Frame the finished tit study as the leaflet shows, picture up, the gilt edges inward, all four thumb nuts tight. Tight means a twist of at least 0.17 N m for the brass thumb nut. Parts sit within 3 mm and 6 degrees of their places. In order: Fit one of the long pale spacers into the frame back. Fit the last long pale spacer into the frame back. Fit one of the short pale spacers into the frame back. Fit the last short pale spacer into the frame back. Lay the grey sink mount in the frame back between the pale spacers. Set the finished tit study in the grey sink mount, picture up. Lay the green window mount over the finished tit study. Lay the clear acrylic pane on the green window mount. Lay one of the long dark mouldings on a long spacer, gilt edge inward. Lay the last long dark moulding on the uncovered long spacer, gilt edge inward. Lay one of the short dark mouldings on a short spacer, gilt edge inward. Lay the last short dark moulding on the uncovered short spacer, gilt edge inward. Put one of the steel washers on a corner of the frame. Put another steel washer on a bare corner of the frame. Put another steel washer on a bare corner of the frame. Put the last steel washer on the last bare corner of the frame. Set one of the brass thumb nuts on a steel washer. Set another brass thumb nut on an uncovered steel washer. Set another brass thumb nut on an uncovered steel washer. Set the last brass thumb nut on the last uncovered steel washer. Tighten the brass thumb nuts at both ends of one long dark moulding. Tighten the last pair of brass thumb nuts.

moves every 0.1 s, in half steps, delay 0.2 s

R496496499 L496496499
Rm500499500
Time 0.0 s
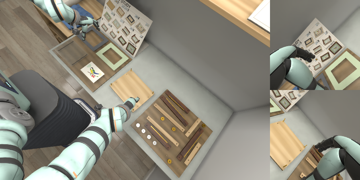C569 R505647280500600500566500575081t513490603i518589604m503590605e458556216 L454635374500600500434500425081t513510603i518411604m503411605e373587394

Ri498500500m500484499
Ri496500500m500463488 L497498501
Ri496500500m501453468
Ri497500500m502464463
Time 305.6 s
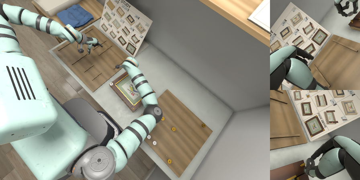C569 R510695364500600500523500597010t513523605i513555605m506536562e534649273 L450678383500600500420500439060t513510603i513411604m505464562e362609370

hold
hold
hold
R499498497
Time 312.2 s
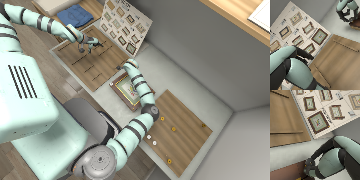C569 R511703366500600500524500597010t513523605i513555605m506536562e532653274 L451678383500600500420500440060t513510603i513411604m505464562e362609370

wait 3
R501496498
hold
R499496497
hold
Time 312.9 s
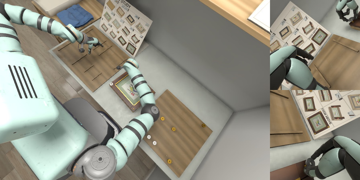C569 R511702366500600500524500597010t513523605i513555605m506536562e532652274 L451678383500600500420500440060t513510603i513411604m505464562e362609370

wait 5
R501498498
R503498499
R501498498
R498498496
R494498494
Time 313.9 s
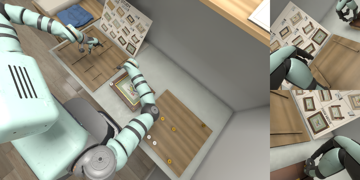C569 R511703367500600500524500597010t513523605i513555605m506536562e532652274 L451678383500600500420500440060t513510603i513411604m505464562e362609370

R496498492
R502498494
R505498496
R504498501
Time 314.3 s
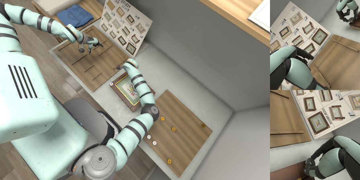C569 R510703366500600500524500597010t513523605i513555605m506536562e532653274 L451678383500600500420500440060t513510603i513411604m505464562e362609370

R502498501
R498498499
R496498495
R498498496
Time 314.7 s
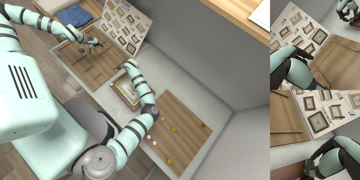C569 R511703366500600500524500597010t513522605i513555605m506536562e532653274 L451678383500600500420500440060t513510603i513411604m505464562e362609370

R501498498
hold
hold
R499500497
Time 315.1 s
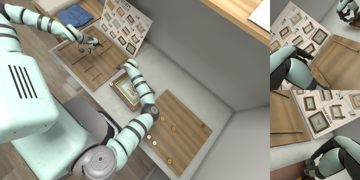C569 R511703366500600500524500597010t513523605i513555605m506536562e531653274 L451678383500600500420500440060t513510603i513411604m505464562e362609370

R501504498
R501506498
R499506497
Rt500501500
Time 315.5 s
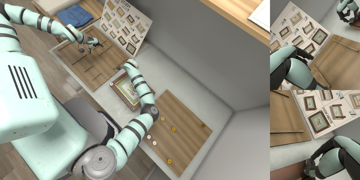C569 R511704366500600500524500597010t513523605i513555605m506536562e531653274 L451678383500600500420500440060t513510603i513411604m505464562e362609370

R499500497t500499500i500501500
Ri500502500
Rt500498500i500503500
Rt500497500i500503500
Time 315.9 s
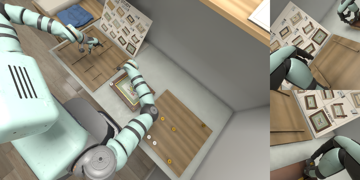C569 R511706366500600500524500597011t512522605i513555605m506536562e531654274 L451678383500600500420500440060t513510603i513411604m505464562e362609370

Rt500493500i500506500
Rt500493499
hold
Rt501499500m500500501
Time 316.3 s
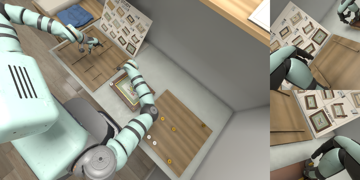C569 R511706366500600500524500597020t512516605i513561605m506536562e531654274 L451678383500600500420500440060t513510603i513411604m505464562e362609370

hold
R501496498t500502500
hold
R499496497
hold
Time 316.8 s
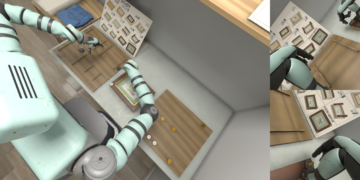C569 R511706367500600500524500597021t513516605i513562605m506536562e531654274 L451678383500600500420500440060t513510603i513411604m505464562e362609370

R499494497
R499474497
R501454491t500501500i500499500
R508452467500492500500
R515458441500484500500
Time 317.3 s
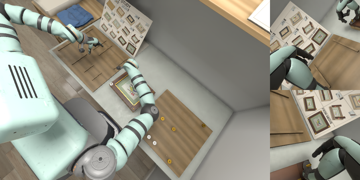C569 R511700365500600500523500597020t513517604i513562605m506536562e532652273 L451679383500600500420500440060t513510603i513411604m505464562e362609370

R523474414500480500500e561486430
R527490398499476502500
R528498392499472502500
R527500391497472501500
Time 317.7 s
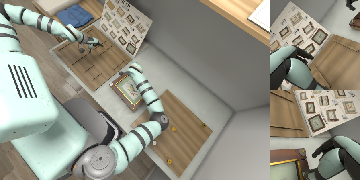C569 R516695347500600501507499600019t513517604i513561605m506536562e545649258 L451678383500600500420500440060t513510603i513411604m505464562e362609370

R527500391497472501500
R527498391499472502500
R527498391499472502500
R528498392497474501500
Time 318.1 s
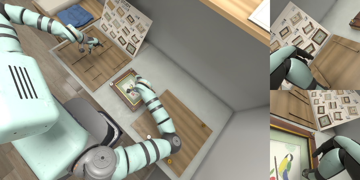C569 R521695326501600501488499599019t513517604i513561605m506536562e554647235 L451678383500600500420500440060t513510603i513411604m505464562e362609370

R528500392497474501500
R526500392499472502500
R526498392499472502500
R528498392497472501500
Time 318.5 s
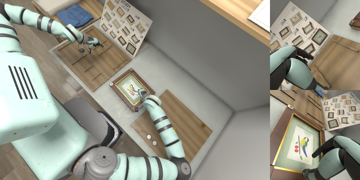C569 R528695300500600501466499594019t513517604i513561605m506536562e556639212 L451678383500600500420500440060t513510603i513411604m505464562e362609370

R528498392497472501500
R527498393499472502500
R527498393499474502500
R527498393499474502500
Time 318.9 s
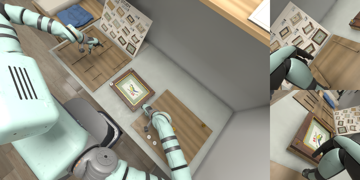C569 R533695280500600501450500586019t513517604i513561605m506536562e551627192 L451678383500600500420500440060t513510603i513411604m505464562e362609370

R527500393499472502500
R526502395498472499500
R524516410498478499500
R516528432499484502500
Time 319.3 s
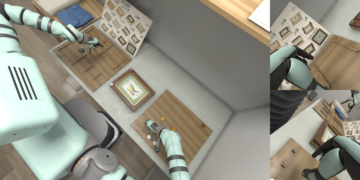C569 R540696255501600501432500573019t513517604i513561605m506536562e544614181 L451678383500600500420500440060t513510603i513411604m505464562e362609370

R511520462499490502500
R504506486
hold
R497498498498500499500
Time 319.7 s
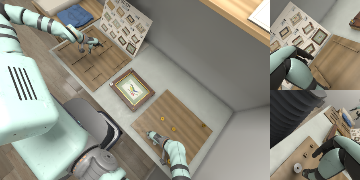C569 R542700248499600501428499569019t513517604i513561605m506536562e542613179 L451678383500600500420500439060t513510603i513411604m505464562e362609370

hold
R498496499
R500500500
R499518502
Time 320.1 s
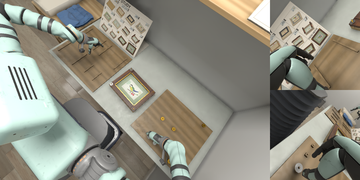C569 R542700248500600500428500569019t513517604i513561605m506536562e542612179 L451678383500600500420500440060t513510603i513411604m505464562e362609370

R497536501
R498540499
R498532499
R498522499
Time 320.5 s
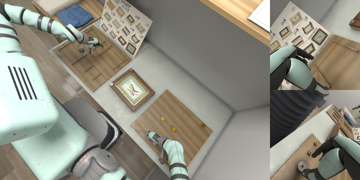C569 R541707248499600500428500569019t513517604i513561605m506536562e544618180 L451678383500600500420500440060t513510603i513411604m505464562e362609370

R498516499
R498512499
R498510499t500502500i500497500
R498506499t500505500i500495500
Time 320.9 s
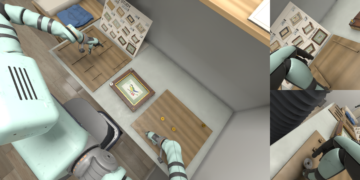C569 R542711248500600500428500569019t513517604i513561605m506536562e544622180 L451678383500600500420500440060t513510603i513411604m505464562e362609370

R498502499i500495500
Rt500502500i500498500
Rt500504499i500495499m500500499
Rt500501500i500499500m499500500
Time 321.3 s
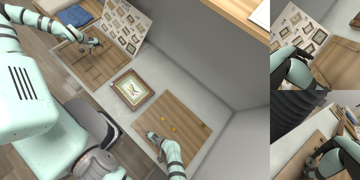C569 R542713248500600500428500569013t513521605i513557605m506536562e545623180 L451678383500600500420500440060t513510603i513411604m505464562e362609370

Rt500503499i500496499
Rt500508498i501492498m500500498
Rt501513496i502487496
Rt501512497m500500497
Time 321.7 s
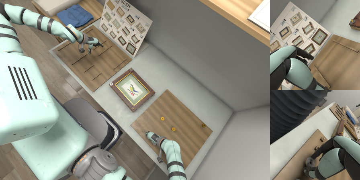C569 R542713248500600500428500569009t513524604i513554605m505536561e545623180 L451678383500600500420500440060t513510603i513411604m505464562e362609370

R498498499m500500497
R497498501
Rt501511497m500500497
R497498501
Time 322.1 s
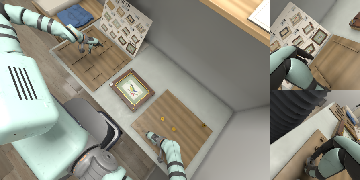C569 R541713248500600500428500569008t513524604i513554605m505536558e545623180 L451678383500600500420500440060t513510603i513411604m505464562e362609370

Rt501510497i501490497m500500497
Rt501509498i501491498
Rt501508498m500500498
R498492499i501492498m500501498
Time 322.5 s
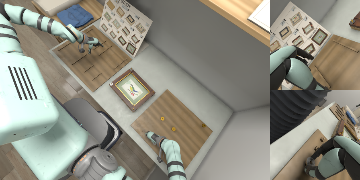C569 R541713248500600500428500569008t513524604i513554605m505536555e545623180 L451678383500600500420500440060t513510603i513411604m505464562e362609370

R498480499t500506499i501493498
R498462499t499504499i500495498
R498444499t500502499i500497499m500500501
R494436506t500502500i500499500m500500502
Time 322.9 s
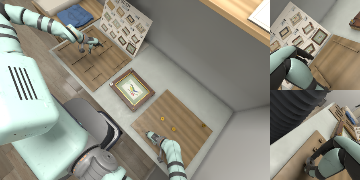C569 R541707248500600500428500569010t513523604i513554605m505537553e544620180 L451678383500600500420500440060t513510603i513411604m505464562e362609370

R486434517t500504499i500497499m500500503
R476450539t500508498i501492498m500500501
R461476563m500500499
R453492579t500508498
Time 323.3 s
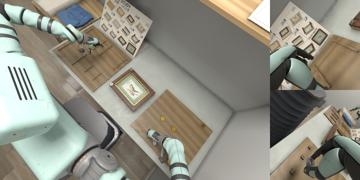C569 R537696255500600500428500569009t513524604i513554605m505537555e543613180 L451678383500600500420500439060t513510603i513411604m505464562e362609370

R450496582i501492498m500501498e534554546
R450496582
R449496581i501493498
R449496581t500506499
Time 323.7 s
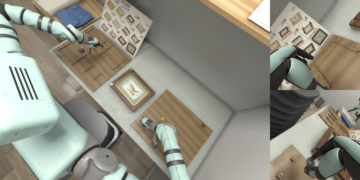C569 R528696271500600499428500569009t513524604i513554605m505538553e550625189 L451679383500600500420500439060t513510603i513411604m505464562e362609370

R447500580i501494499
R455512568t500505499
R472534546i501495499m500499501
R486536522t500503499i500496499m500499502
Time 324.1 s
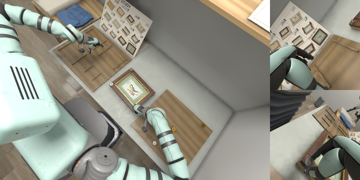C569 R517698289500600499428500569010t513524604i513554605m505538553e555637206 L451678383500600500420500439060t513510603i513411604m505464562e362609370

R494518506t500502499i500498499m500499503
Rt500501500m500500503
Ri500499500m500500503
Rt500504499i501496499
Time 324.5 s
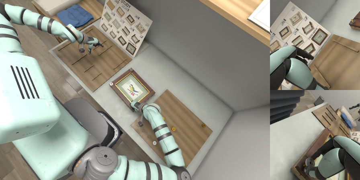C569 R516702291500600500428500569010t513523604i513555605m505537556e555642209 L451678383500600500420500440060t513510603i513411604m505464562e362609370

Rt501509498i502492498m500500501
Rt500507498i501493498m500500498
R501496498t500506499
Rm500500498
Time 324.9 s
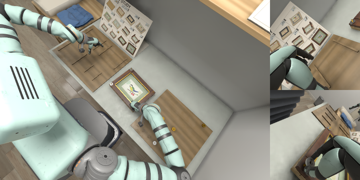C569 R516702291500600500428500569009t513524604i513554605m505537556e555642209 L451678383500600500420500439060t513510603i513411604m505464562e362609370

Rm500501498
R499498497
Rt501504499i501495499
Rt500503499i500497499m500500501
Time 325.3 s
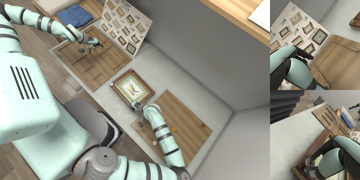C569 R516702291500600500428500569009t513524604i513554605m505538554e555642209 L451678383500600500420500440060t513510603i513411604m505464562e362609370

R498498496i500497500m500499502
R496500495t500503500m500499503
Rt500504499i501496499
Rt500503500i501496499
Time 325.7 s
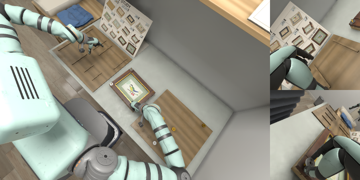C569 R516702291500600500428500569010t513524604i513555605m505537556e555642209 L451678383500600500420500440060t513510603i513411604m505464562e362609370

R498500499t500502499i501498499m500500501
Rt500501500m500500502
R498500499i500499500
Rt500503500i500497500m500500502
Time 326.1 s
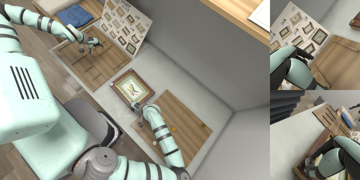C569 R516703291500600500428500569010t513523604i513555605m505537557e555642209 L451678383500600500420500440060t513510603i513411604m505464562e362609370

R501498496t500507498i500494498m500500499
Rt500505499i500494499
R499498497i500495499
R500500500t500503500i500497500
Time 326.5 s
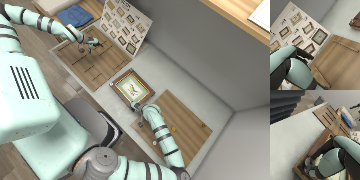C569 R516703291500600500428500569009t513524604i513554605m506537557e555642208 L451678383500600500420500440060t513510603i513411604m505464562e362609370

R499500502
Rt500502500i500498500m500500501
Rm500500502
R498498496
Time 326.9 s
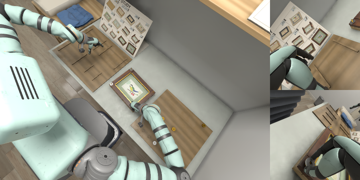C569 R516703291500600500428500569010t513523605i512555606m506537558e555642209 L451678383500600500420500439060t513510603i513411604m505464562e362609370

Rt500501499m500500502
R499498497i500498499
Rm500500502
Rt500501500
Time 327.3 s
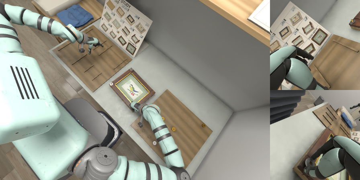C569 R516703291500600500428500569010t512523604i512555606m506536560e555642209 L451678383500600500420500440060t513510603i513411604m505464562e362609370

hold
hold
R498500499
R498504499
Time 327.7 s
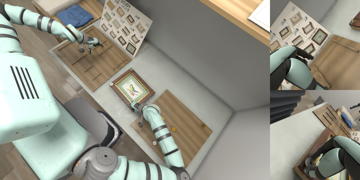C569 R516704291500600500428500569010t512523605i512555605m506536561e555642209 L451678383500600500420500440060t513510603i513411604m505464562e362609370

R499506497
R499506497i500499500
R498504499t500501500
Rt500499500i500501500
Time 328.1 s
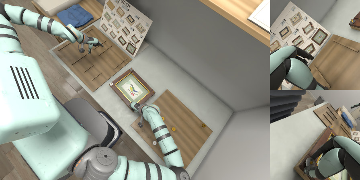C569 R516705291500600500428500569010t512523605i512555605m506536561e555643209 L451678383500600500420500440060t513510603i513411604m505464562e362609370

Rt500498500i500501500
Rt500497500i500502500
Rt500497500i500503500
Rt500495500i500506500
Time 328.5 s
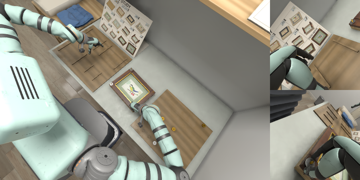C569 R516706291500600500428500569013t512521605i513556606m506536561e555644209 L451678383500600500420500440060t513510603i513411604m505464562e362609370

Rm500500501
hold
hold
hold
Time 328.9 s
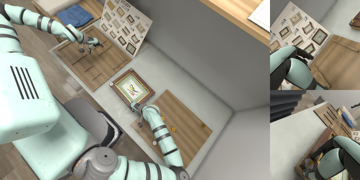C569 R516706291500600500428500569020t512517605i513562606m506536562e555644209 L451678383500600500420500440060t513510603i513411604m505464562e362609370

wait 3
Re503486507
Re509462515
Re512448525
Re513444528
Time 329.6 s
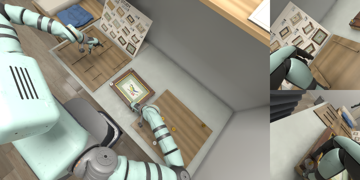C569 R516706291500600500428500569020t512516605i513562606m506536562e555640210 L451678383500600500420500440060t513510603i513411604m505464562e362609370

Re510446533
Re507448533
Re505450532
Re502456533
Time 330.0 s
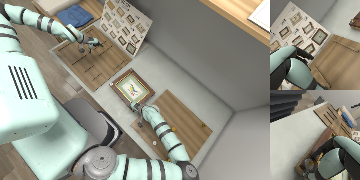C569 R516706291500600500428500569020t512516605i513562606m506536562e558628216 L451678383500600500420500439060t513510603i513411604m505464562e362609370

hold
hold
hold
R499476497
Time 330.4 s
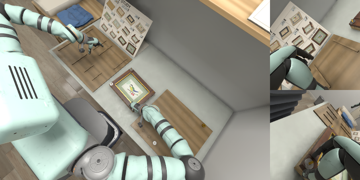C569 R516706291500600500428500569020t512516605i513562606m506536562e558622220 L451678383500600500420500440060t513510603i513411604m505464562e362609370

R502454494t500501500i500499500
R515450474500506500500
R530460451500514500500
R545476429500520500500
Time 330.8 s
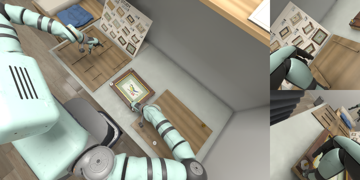C569 R518697287500600500430500572019t512517605i513562606m506536562e557617215 L451679383500600500420500440060t513510603i513411604m505464562e362609370

R555490414500524500500
R558498409500526500500
R558500409498526499500
R558498409498526499500
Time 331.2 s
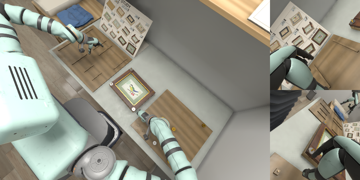C569 R529695271500600501443499582019t512517605i513561606m506536562e550611193 L451678383500600500420500440060t513510603i513411604m505464562e362609370

R560498410500526500500
R560498410499526502500
R556500412497524501500
R547516425498522499500
